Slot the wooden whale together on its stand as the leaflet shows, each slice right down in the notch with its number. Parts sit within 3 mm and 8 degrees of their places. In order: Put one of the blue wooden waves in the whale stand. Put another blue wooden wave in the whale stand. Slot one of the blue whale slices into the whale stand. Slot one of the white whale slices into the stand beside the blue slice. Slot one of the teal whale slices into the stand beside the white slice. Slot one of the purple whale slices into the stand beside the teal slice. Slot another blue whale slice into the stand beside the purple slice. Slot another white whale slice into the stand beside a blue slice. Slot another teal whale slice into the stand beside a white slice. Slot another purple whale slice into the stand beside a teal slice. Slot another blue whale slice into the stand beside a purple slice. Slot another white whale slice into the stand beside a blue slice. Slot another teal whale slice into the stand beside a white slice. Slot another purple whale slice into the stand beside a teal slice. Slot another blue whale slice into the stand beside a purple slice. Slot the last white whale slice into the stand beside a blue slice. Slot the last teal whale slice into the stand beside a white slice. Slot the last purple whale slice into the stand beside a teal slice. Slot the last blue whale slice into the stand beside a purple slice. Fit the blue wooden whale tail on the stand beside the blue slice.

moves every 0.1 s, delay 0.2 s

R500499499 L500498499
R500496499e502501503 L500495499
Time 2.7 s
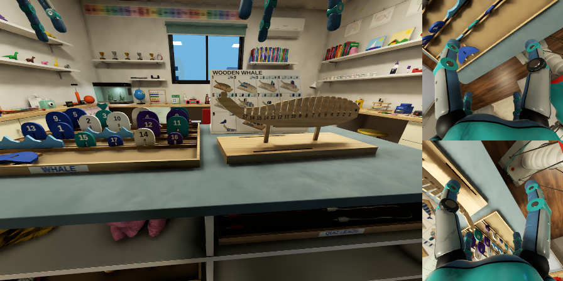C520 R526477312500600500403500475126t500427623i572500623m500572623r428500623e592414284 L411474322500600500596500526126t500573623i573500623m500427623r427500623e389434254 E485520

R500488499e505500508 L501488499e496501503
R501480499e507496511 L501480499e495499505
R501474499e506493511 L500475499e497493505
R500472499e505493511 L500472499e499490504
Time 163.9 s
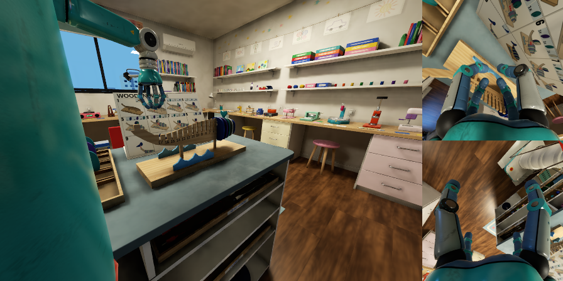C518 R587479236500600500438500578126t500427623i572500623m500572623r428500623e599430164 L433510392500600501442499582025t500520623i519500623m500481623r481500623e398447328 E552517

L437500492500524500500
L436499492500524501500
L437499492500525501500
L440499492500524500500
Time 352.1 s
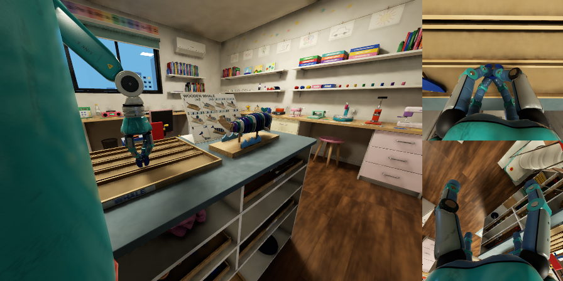C518 R587479236500600500438500578126t500427623i572500623m500572623r428500623e599430164 L441543358500600500508500600006t500509622i510500622m500490622r490500621e399440325 E552517

L539470526500473500500
L543472529499469500500
L544472529499469500500
L544472529500468500500
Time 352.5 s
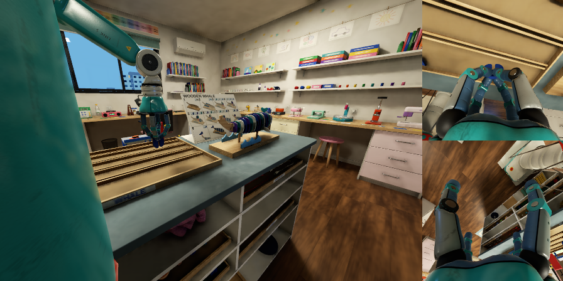C518 R587479236500600500438500578126t500427623i572500623m500572623r428500623e598430164 L456530368500600500472500596006t500509622i510500622m500490622r490500621e401447331 E552517

L544472529501468500500
L544473529500468500500e537540532
L545473529500468500500
L545472529500468500500
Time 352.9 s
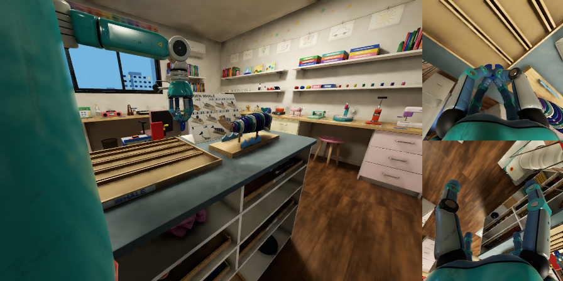C518 R587479236500600500438500578126t500427623i572500623m500572623r428500623e599430164 L475518381500600500431500573006t500509622i510500622m500490622r490500621e412466345 E552517

L544474528500469500500
L544478529501469500500
L543483528501471500500
L537490524500475500500
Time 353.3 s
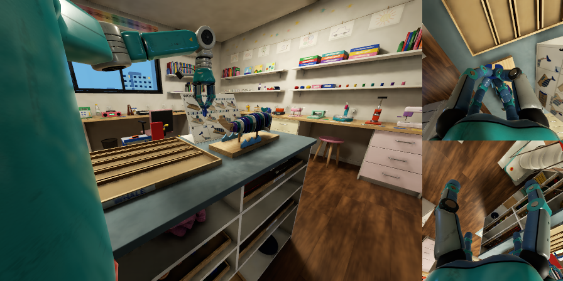C518 R587479236500600500438500578126t500427623i572500623m500572623r428500623e598430164 L495507394500600499406500534006t500509622i510500622m500490622r490500621e437472354 E552517

L529495519501480500500
L515498511501489500500
L504499504
hold
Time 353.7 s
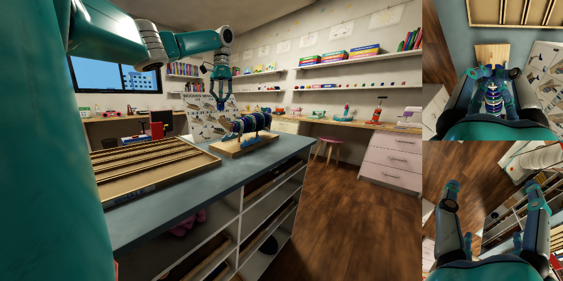C518 R587479236500600500438500578126t500427623i572500623m500572623r428500623e598430164 L507505402500600499400500505006t500509622i510500622m500490622r490500621e457471354 E552517

hold
Li477500484m501523484r520500487
hold
hold
L498498499
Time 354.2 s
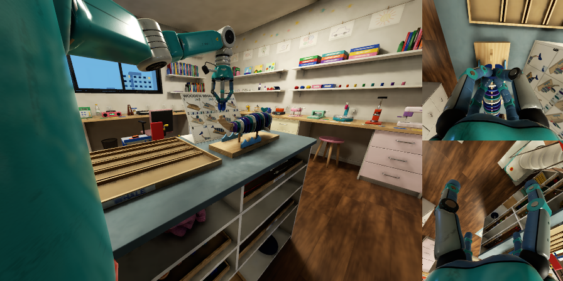C518 R587479236500600500438500578126t500427623i572500623m500572623r428500623e598430164 L507505402500600500400500505006t500509622i510500622m500490622r490500621e457471354 E552517

hold
hold
hold
B504500500
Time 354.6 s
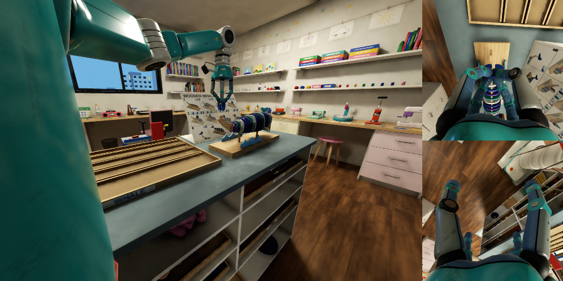C518 R587479236500600500438500578126t500427623i572500623m500572623r428500623e598430164 L507505402500600500400500505006t500509622i510500622m500490622r490500621e456471354 E552517

B516500500
B528500500
B532500500
B526500500
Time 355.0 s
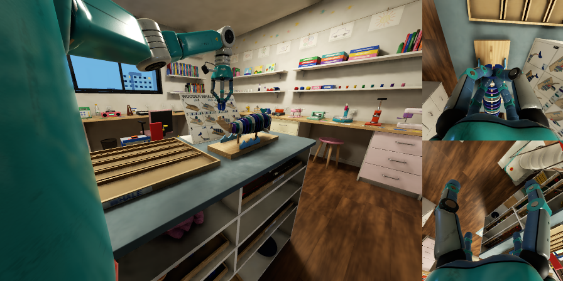C518 R587478236501600500438500578126t500427623i572500623m500572623r428500623e599430165 L507505402501600500400501505006t500509622i510500622m500490622r490500621e457471355 E552517

hold
hold
hold
hold
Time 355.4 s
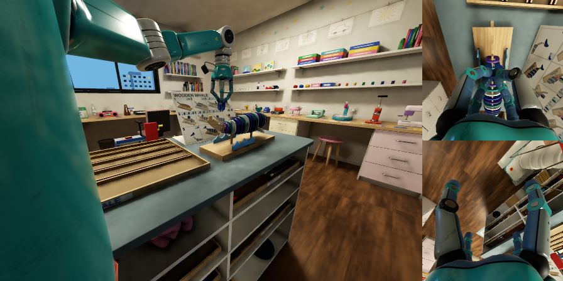C518 R587479236500600500438500578126t500427623i572500623m500572623r428500623e598430164 L507505402500600500400500505006t500509622i510500622m500490622r490500621e456471355 E552517

hold
hold
hold
hold
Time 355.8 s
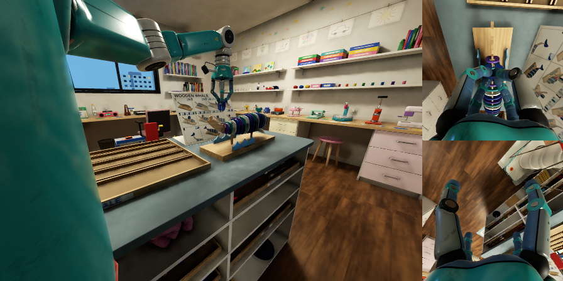C518 R587479236500600500438500578126t500427623i572500623m500572623r428500623e598430164 L507505402500600500400500505006t500509622i510500622m500490622r490500621e456471354 E552517

hold
hold
hold
hold
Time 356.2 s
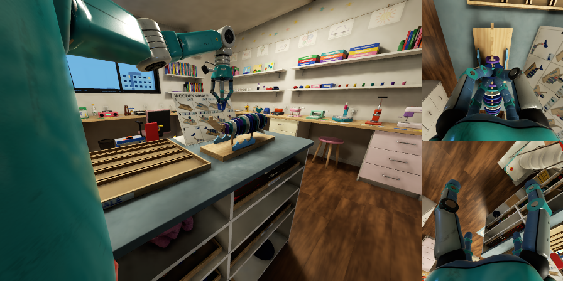C518 R587479236500600500438500578126t500427623i572500623m500572623r428500623e598430164 L507505402500600500400500505006t500509622i510500622m500490622r490500621e456471354 E552517

hold
hold
hold
L500509499
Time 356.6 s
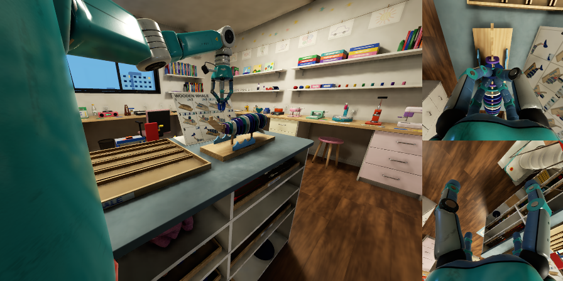C518 R587479236500600500438500578126t500427623i572500623m500572623r428500623e598430164 L507505402500600500400500505006t500509622i510500622m500490622r490500621e456471354 E552517

L501519499500500499500
L501525499
L500526499500500499500
L500524499500500499500
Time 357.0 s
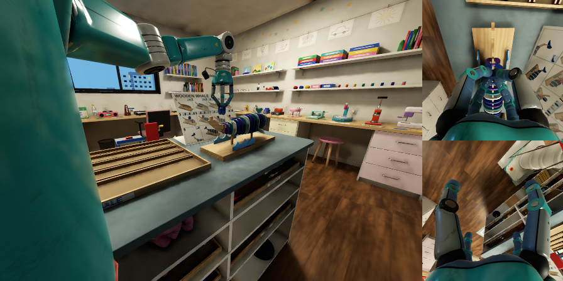C518 R587479236500600500438500578126t500427623i572500623m500572623r428500623e598430164 L508512402501600500400501505006t500509622i510500622m500490622r490500621e455475355 E552517

L500520499i477500483m501523484r519500488
L500515499m501523484
L499511499m501523484
Lm501523484
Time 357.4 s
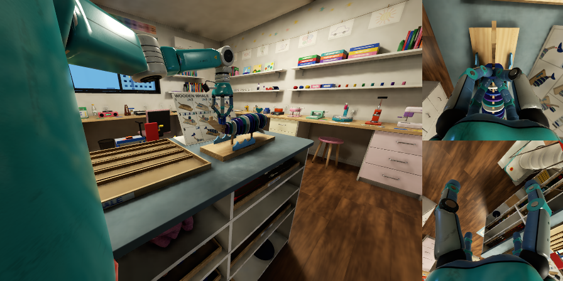C518 R587479236500600500438500578126t500427623i572500623m500572623r428500623e598430164 L508522402502600500400502505006t500509622i510500622m500490622r490500622e453479355 E552517

L499500500m501523484
Lm501523484
Lm501523484
Lm501523484
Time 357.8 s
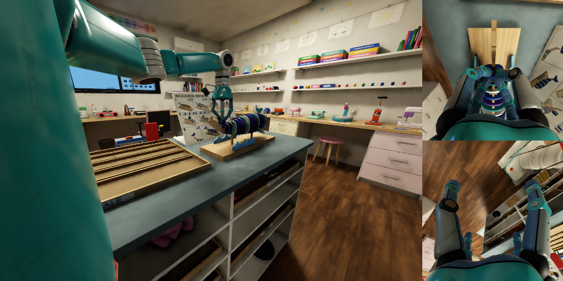C518 R587479236500600500438500578126t500427623i572500623m500572623r428500623e598430164 L508523402502600500400502505006t500509622i510500622m500490622r490500622e453480355 E552517

Lm501523484
Lm501523484
Lm502523484
Lm502523484
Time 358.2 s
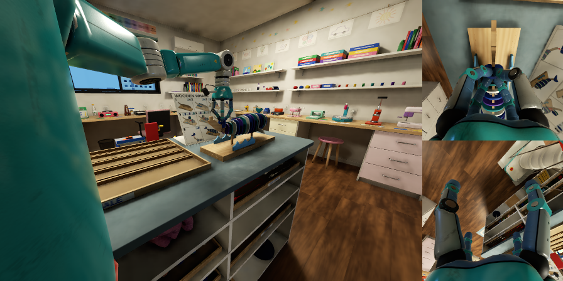C518 R587479236500600500438500578126t500427623i572500623m500572623r428500623e598430164 L508523402502600500400502505006t500509622i510500622m500490622r490500622e453480355 E552517

L499500500m502523484
L499502500m502523484
L499505499m502523484
L500506499m502523484
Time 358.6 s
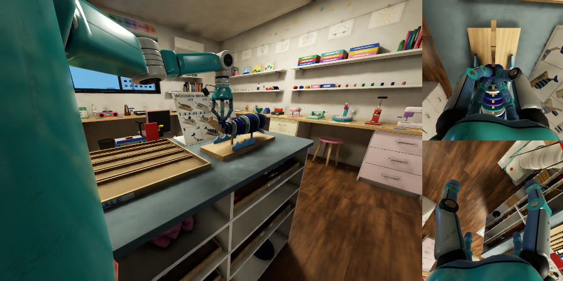C518 R587479236500600500438500578126t500427623i572500623m500572623r428500623e598430164 L508524402502600500400502505006t500509622i510500622m500490622r490500622e453480355 E552517

L500507500m502523484
L499506500m502523484
Lm502523484
Lm502523484
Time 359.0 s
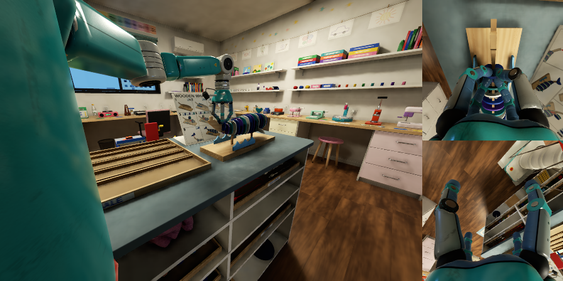C518 R587479236500600500438500578126t500427623i572500623m500572623r428500623e598430164 L508527402502600500400502505006t500509622i510500622m500490622r490500622e453482355 E552517

Lm502523484
Lm502523484
Lt500492496i487500493m501513493r510500495
Lt500501500i499500500m500501500r501500500
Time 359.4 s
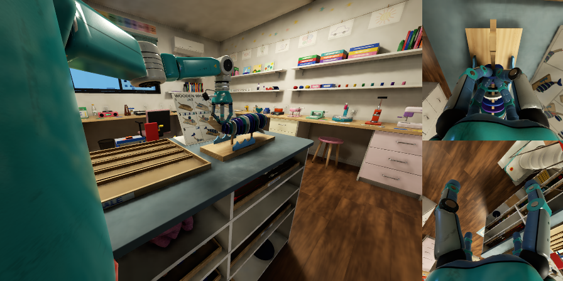C518 R587479236500600500438500578126t500427623i572500623m500572623r428500623e598430164 L508527402502600500400502505006t500509622i510500622m500490622r490500622e453482355 E552517

Lt500501500i501500500m500499500r499500500
Lt500502500i503500500m500497500r498500500
Lt500503499i503500499m500497499r497500499
Lt500506500i506500500m500494500r494500500
